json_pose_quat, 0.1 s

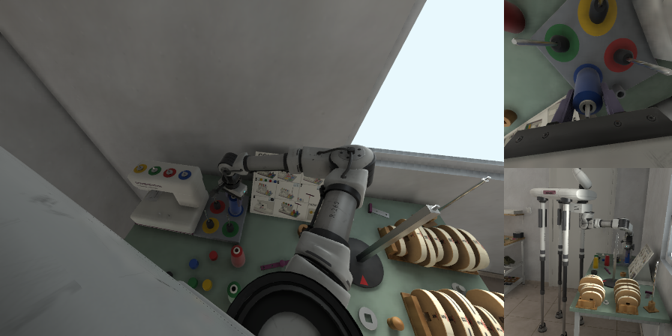R 567 305 847, -1 0 -100, 8 100 0, 46. Base. Head 29 46. Camera 241 38 1479, 61 33 -72, 48 -88 0
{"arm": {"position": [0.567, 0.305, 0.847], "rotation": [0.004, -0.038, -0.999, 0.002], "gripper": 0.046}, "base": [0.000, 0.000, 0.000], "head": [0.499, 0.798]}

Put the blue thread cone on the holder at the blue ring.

{"arm": {"position": [0.566, 0.305, 0.847], "gripper": 0.039}}
